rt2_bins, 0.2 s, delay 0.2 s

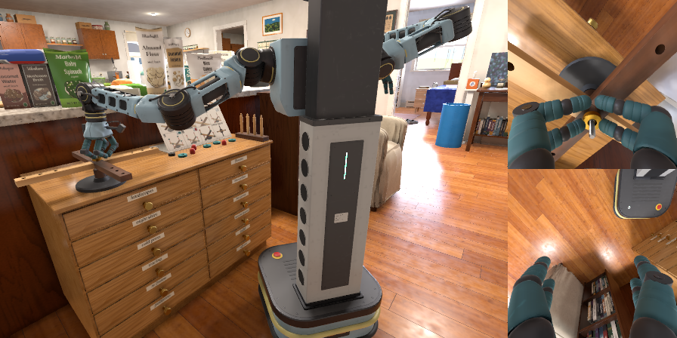R 322 -426 932, 0 0 -100, 0 100 0, 112, tips 19 -66 131, 19 66 131, -19 66 131, -19 -66 131. L 119 744 772, -1 6 -100, -96 27 3, 3, tips 19 10 107, 19 -9 106, -19 -16 109, -19 16 110. Base. Camera -847 417 1036, 92 -19 -34, -21 -98 -3

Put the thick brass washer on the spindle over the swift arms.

0 128 128 128 128 128 128 0 128 128 128 128 128 128 128 128 128 128 128 128 128 128 128 128 128 128 248 128 128 128 128 128 128 128 128 128 128 128 128 128 128 128
